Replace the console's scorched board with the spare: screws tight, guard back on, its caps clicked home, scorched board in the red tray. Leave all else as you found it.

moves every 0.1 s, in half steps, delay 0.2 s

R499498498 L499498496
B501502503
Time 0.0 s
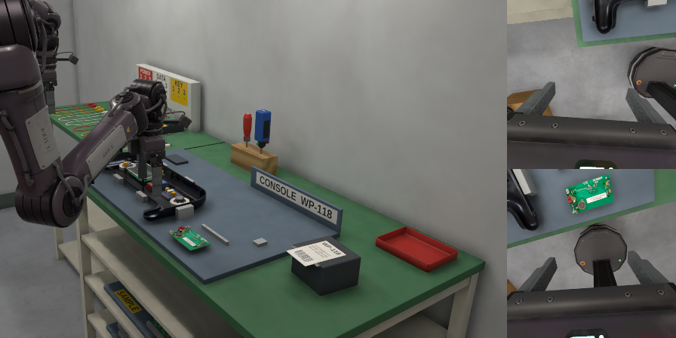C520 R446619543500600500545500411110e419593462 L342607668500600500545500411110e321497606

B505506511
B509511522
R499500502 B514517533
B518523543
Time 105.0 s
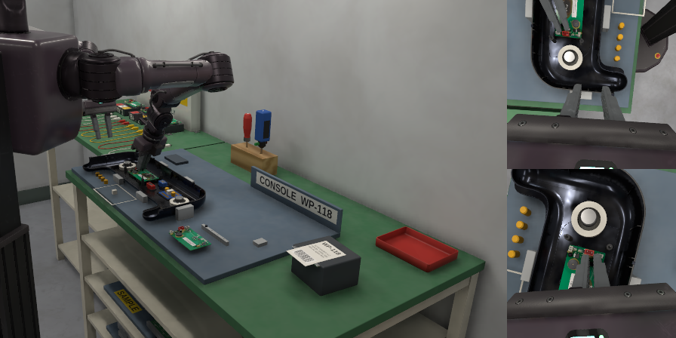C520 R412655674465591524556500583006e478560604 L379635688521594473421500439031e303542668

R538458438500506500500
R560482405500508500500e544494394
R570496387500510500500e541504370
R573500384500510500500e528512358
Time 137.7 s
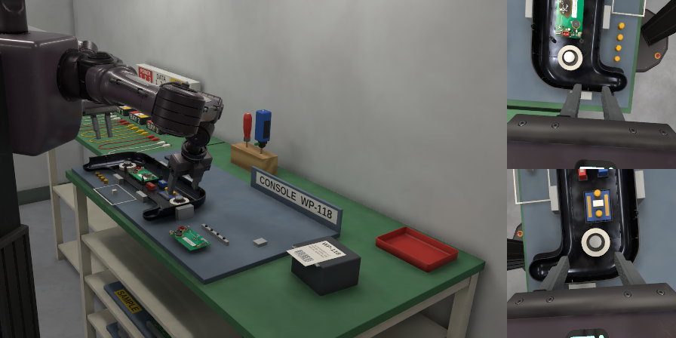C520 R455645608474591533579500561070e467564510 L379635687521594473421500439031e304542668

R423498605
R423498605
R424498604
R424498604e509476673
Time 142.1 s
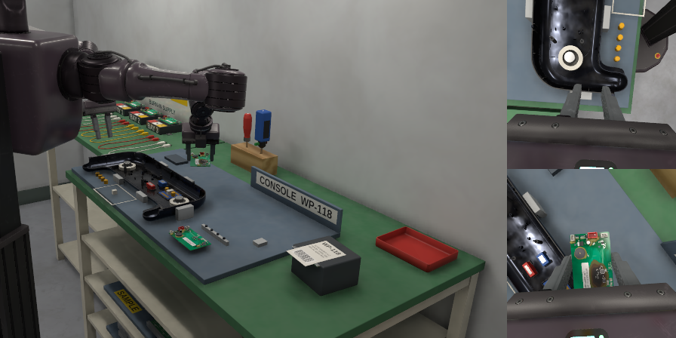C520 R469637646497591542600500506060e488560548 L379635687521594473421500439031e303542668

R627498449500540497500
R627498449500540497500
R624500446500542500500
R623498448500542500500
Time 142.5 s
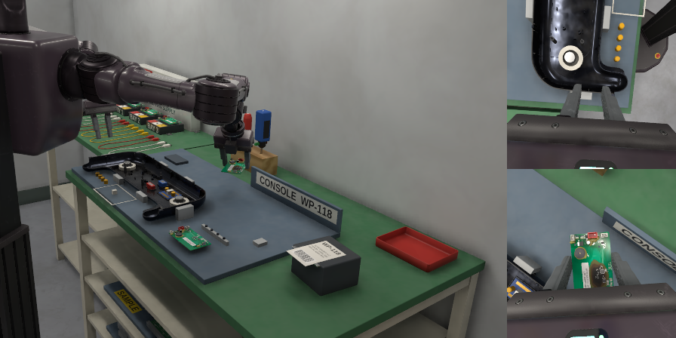C520 R498637635510591541597500475060e484564534 L379635687521594473421500439031e303542668

R626498448499540499500e500502500
R626498448499540499500e505504512
R624498449500540497500
R618498452500538497500
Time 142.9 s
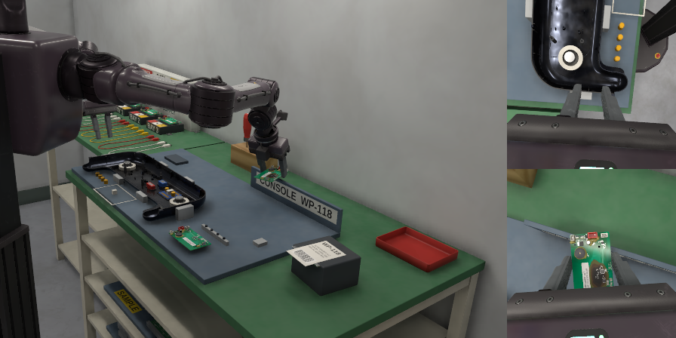C520 R527637624522591536584501446060e482564531 L379635687521594473421500439031e303542668

R610496454500536500500
R590496462500530500500
R568496471500522497500
R545496481500514497500
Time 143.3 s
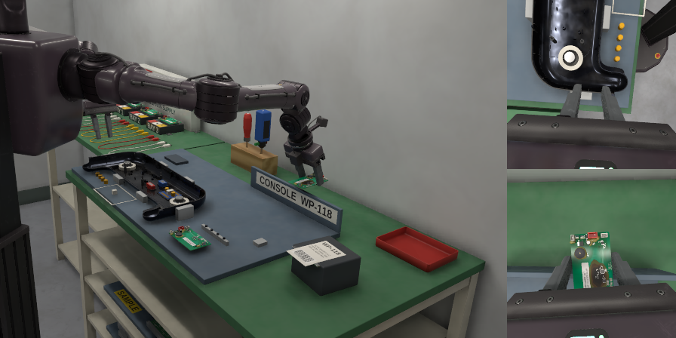C520 R553638613531591528566501425060e484563535 L379635687521594473421500439031e303542668

R526496487499510499500
R510496493
hold
hold
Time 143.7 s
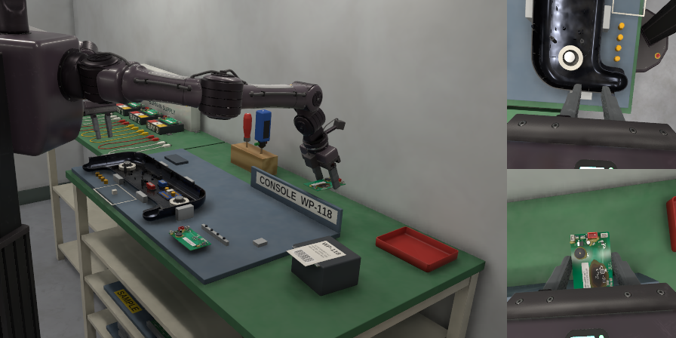C520 R562638609534591525558500419060e486562540 L379635687521594473421500439031e303542668

hold
hold
R496498498
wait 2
B500499500
B496495501
B490488502
B483479504
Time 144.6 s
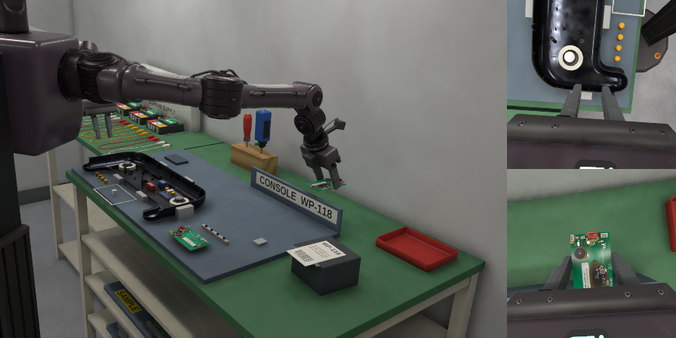C520 R562638609535591524558500418060e486562540 L379635688521594473421500439031e303542668

B477470505
B471462505
B467457506
B464453508
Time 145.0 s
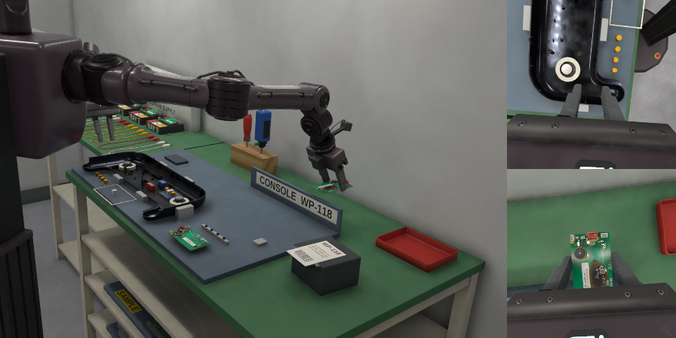C520 R568637603535591524559499419060e493562532 L384636679521594473421500438031e308542659

B462450508
B461449508
R494496500 B462450508
B463452508
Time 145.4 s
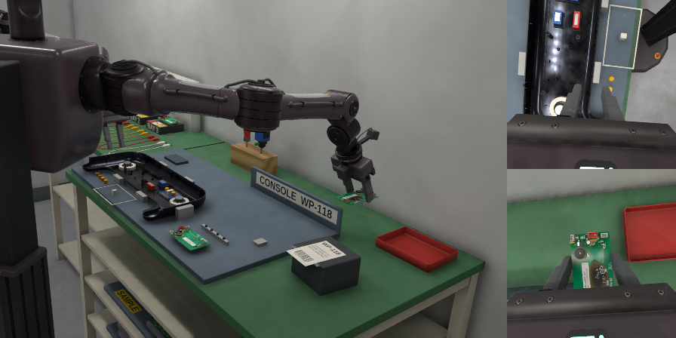C520 R583638586534591525560500420060e509562514 L398635658522594473423500437031e322542637

B466455507
B470460506
B475467505
B480475505
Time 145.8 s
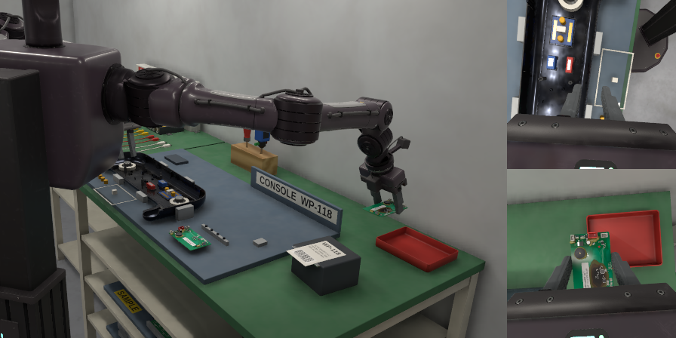C520 R599638569533591526562500422060e526562496 L412635637522594474424500435031e336542614

B486483503
B493491501
hold
hold
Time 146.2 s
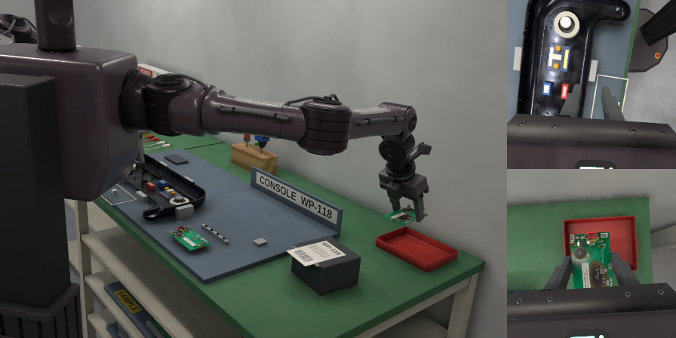C520 R608638560533591527563500423060e536562486 L420635626523594474425500434031e345543601

hold
hold
hold
hold
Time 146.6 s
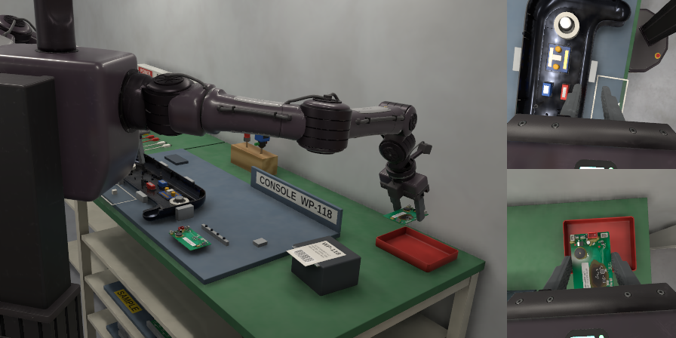C520 R607637561533591526563499423060e537562486 L419636626523594474425500434031e345543601

hold
hold
R497498500
R507506502
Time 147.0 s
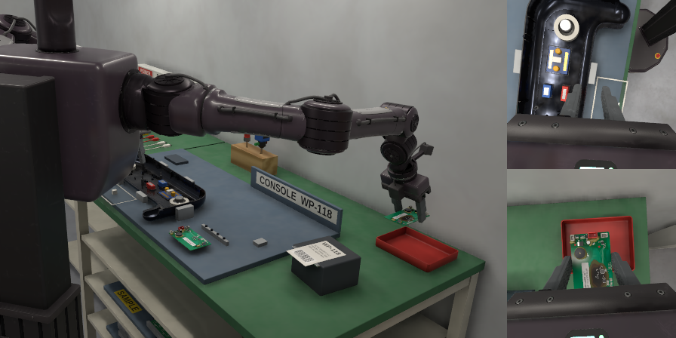C520 R608638560533591527563500423060e537562486 L420635625523594474425500434031e345542601

R519520505500502500500
R536536513500504500500
R545548518502504499500 L499498498
R535552516
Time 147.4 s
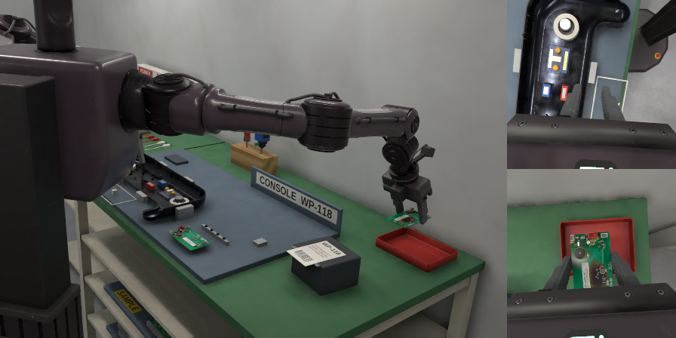C520 R610640561533591526563500422060e537561489 L420635625523594474425500434031e345542601

R519546508
R506532501
R499518496
R498506497
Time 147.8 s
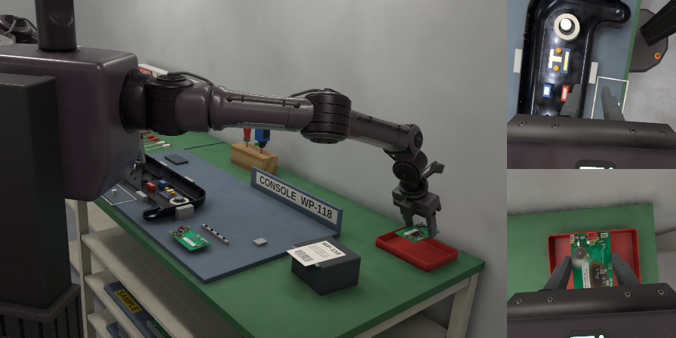C520 R618651564533591526562500421060e539562502 L420635626523594474425500434031e345542601

R496500498500502500500
hold
hold
R498496497
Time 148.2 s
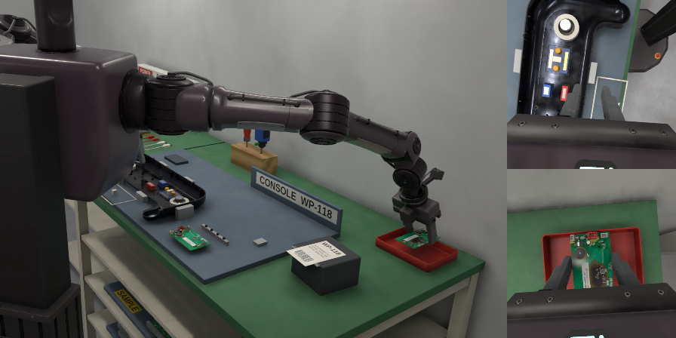C520 R619655564534591526561500421060e539562503 L420635625523594474425500434031e345542601

hold
R498494497
R498494497
hold
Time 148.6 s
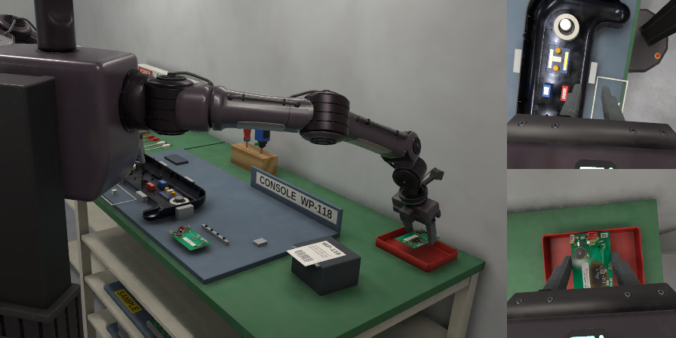C520 R619655564534591526561500421060e539562503 L420635625523594474425500434031e345542601

R498496497
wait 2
R496508498
R495520497
R496526498
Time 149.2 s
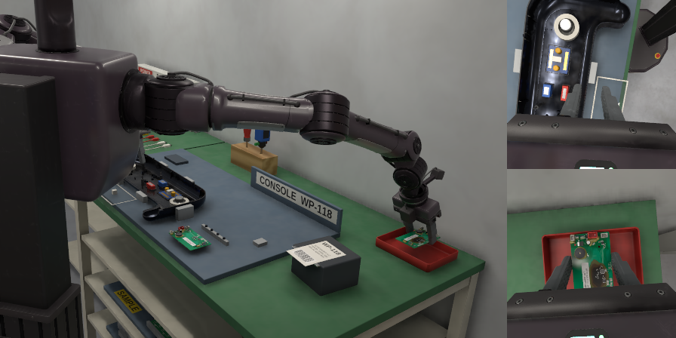C520 R619655564534591526561500421060e539562503 L420635625523594474425500434031e345542601

R496526498
R496520498
R496512498
hold
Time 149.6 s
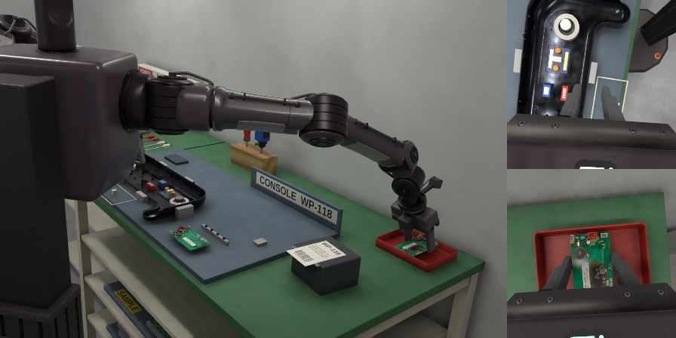C520 R619661564534591526561500421060e539564506 L420635625523594474425500434031e345542601

R496498498
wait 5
R497496500
hold
hold
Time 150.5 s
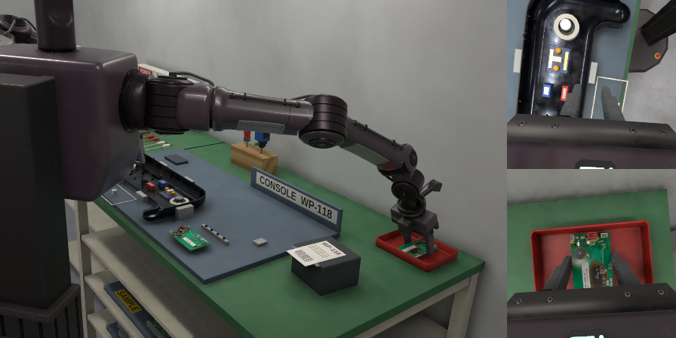C520 R619663564534591526561500421060e539565507 L420635625523594474425500434031e345542601

hold
R496496498500500500514
hold
hold
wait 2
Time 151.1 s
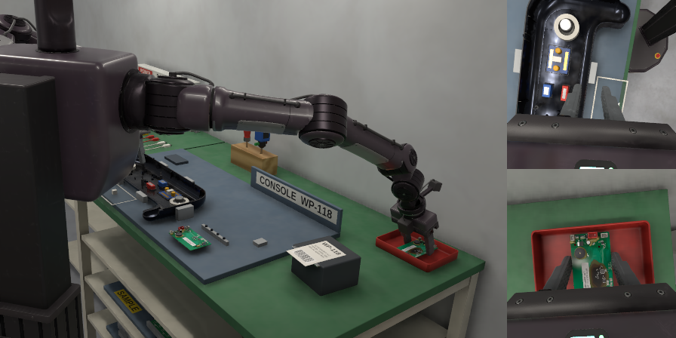C520 R619663564533591526561500421061e539565507 L420635625523594474425500434031e345542601

hold
R496490498
R496478498
R498460497
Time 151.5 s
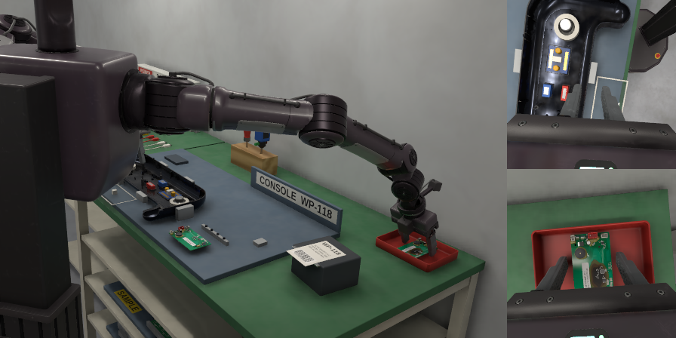C520 R618662564533591526561500421074e539565507 L420635625523594474425500434031e345542601

R498440497
R496420495
R495402497
R487402493500494500500
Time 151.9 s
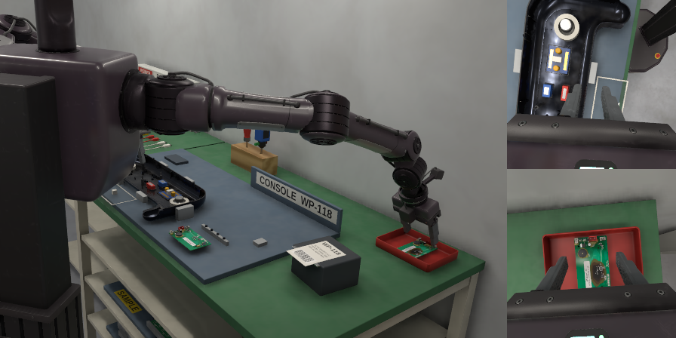C520 R618652564534591526561500421074e539562503 L420635625523594474425500434031e345542601

R474416483500488500500
R454438468500478500500
R430460451500464500500e479520415
R409478437500454500500e468536401
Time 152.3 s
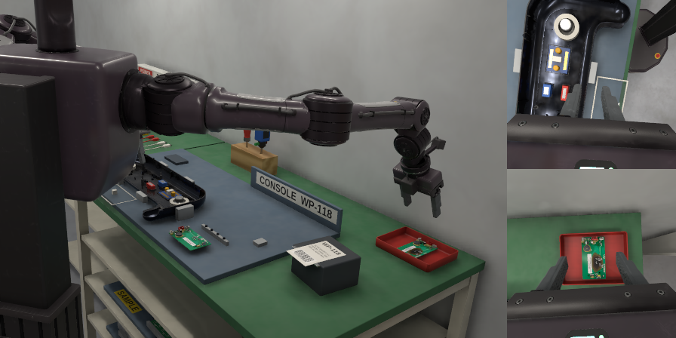C520 R615633562532590528566500425074e538560493 L420635625523594474425500434031e345542601

R395494428500446500500
R389500424500444500500
R387502421498442501500e445490411
R387502421500442503500e443458418
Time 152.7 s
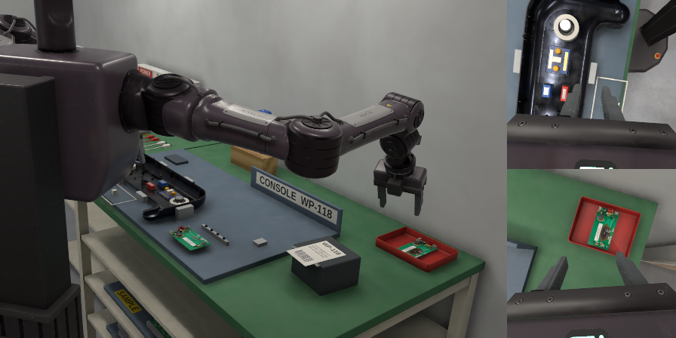C520 R595629547521590538589499454074e531567470 L420635625523594474425500434031e345542601

R387502421500442503500e441460429
R387500421501442502500e439468436
R386502420501442502500e435452444
R387504418498442501500
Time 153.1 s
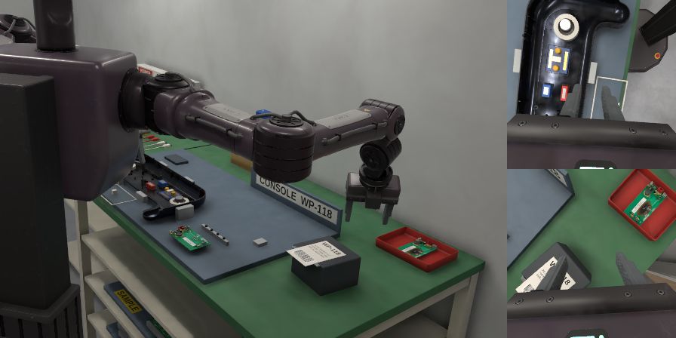C520 R570629530502591542600499496074e517563451 L420635625523594474425500434031e346542601

R387502418498444501500e439448464
R411504435501456502500e451446477
R450504463501474502500e478460495
R476506483500488503500e497482502
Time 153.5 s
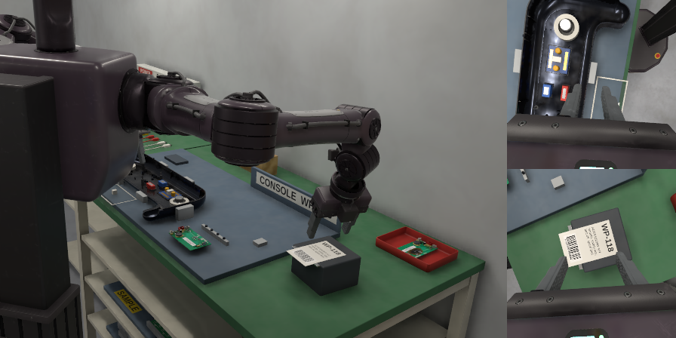C520 R546630512485591539593499537074e501553439 L420635625523594474425500434031e346542601

R484506490500492503500e500496500
R484506487500492500500
R483506485500494500500
R483504488500494500500
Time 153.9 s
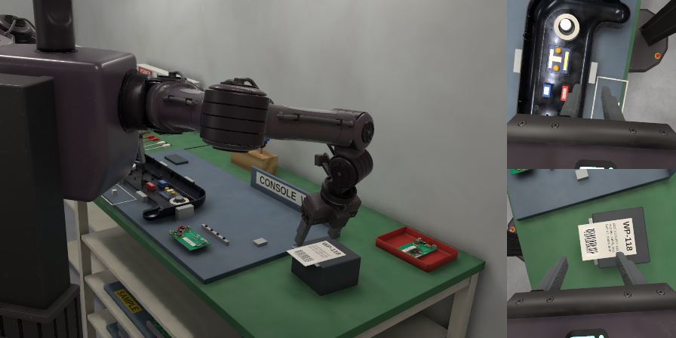C520 R541632509480591537588500547074e498547438 L420635625523594474425500434031e346542601

R484504490500492500500
R486506488500492500500e500482503
R490506487499494498500e504438518
R489506489499494498500e511388543
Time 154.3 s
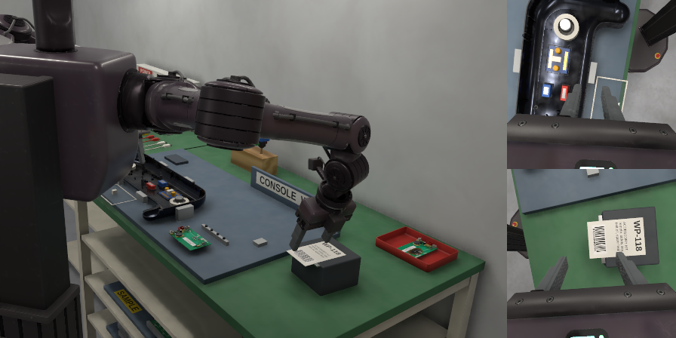C520 R538633506478591536586500552074e496546438 L420635625523594474425500434031e346542601

R480506488500492500500e516370569
R465512479501486502500e514404563
R454524468501480502500e509454534
R461524470502482499500
